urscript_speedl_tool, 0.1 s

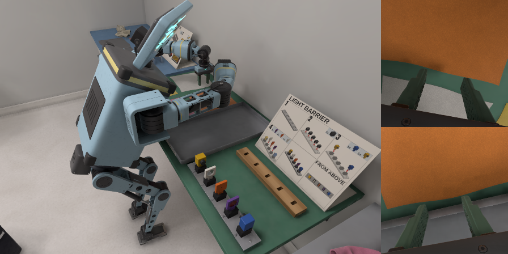R 183 759 1234, 1 100 -2, 90 0 43, 50. L 84 755 1429, 1 100 1, -90 1 -44, 51. Base. Camera 830, 0 62 78, 100 0 0

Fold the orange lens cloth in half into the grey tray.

speedl(in_tool([0.002, -0.003, 0.117, 0.00, 0.00, 0.00]), a=5) # right
rq_move(138) # right
speedl(in_tool([-0.002, -0.001, 0.122, 0.00, 0.00, 0.00]), a=5) # left
rq_move(137) # left
set_base([0.000, 0.000, 0.00])
